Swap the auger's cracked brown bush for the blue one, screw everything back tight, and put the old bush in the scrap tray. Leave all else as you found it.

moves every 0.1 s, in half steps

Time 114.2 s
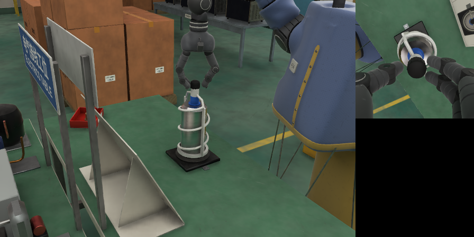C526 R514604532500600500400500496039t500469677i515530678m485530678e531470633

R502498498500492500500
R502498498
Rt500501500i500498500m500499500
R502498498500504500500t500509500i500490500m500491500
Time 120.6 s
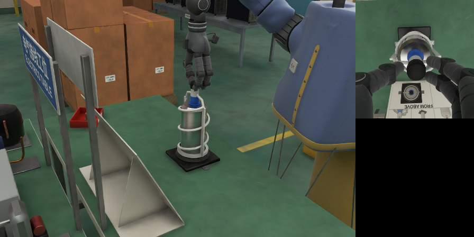C526 R513605532500600500544500410036t500470676i515529678m485529678e514489640

R502496498502402502500m500501500
R502498498502402502500e511488498
R501498496500402500500
R501496496500404500500e510488500
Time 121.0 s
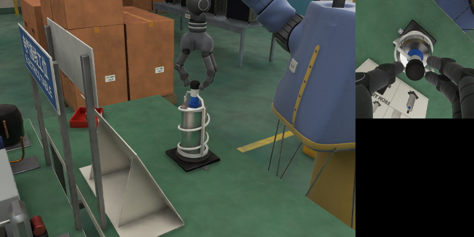C526 R513604532500600500596500470038t500469676i515530678m485530678e516486639

R501498496500404502500
R503498497500404502500e513486499
R503498497500402502500
R503496497500402502500
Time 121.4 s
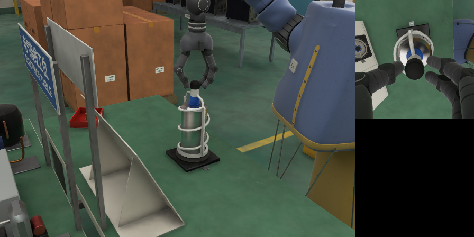C526 R513604531500600500592500540038t500469676i515530678m485530678e518483638

R504498499500402502500e511488496
R504498499502404502500
R505498497502404502500e513486495
R505498497500402500500
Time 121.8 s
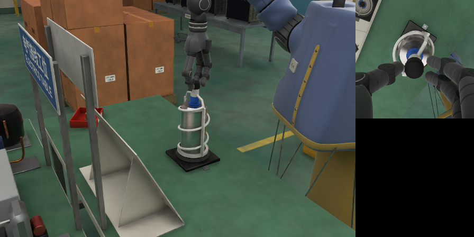C526 R513605531499600500542500591038t500469676i515530678m485530678e521479636

R505498497500402500500e513488499
R502496498500404500500
R504496499500404502500
R504498499500402502500e513486499
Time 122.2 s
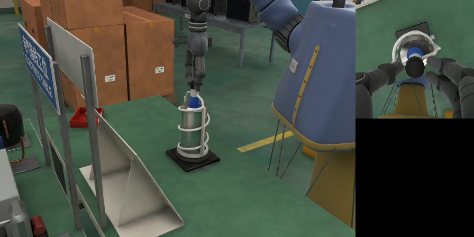C526 R513604531500600500472500596038t500469676i515530678m485530678e524477636

R504498499500402502500
R504498499502404500500e513486495
R502498498500404500500
R502496498500402502500e515486497
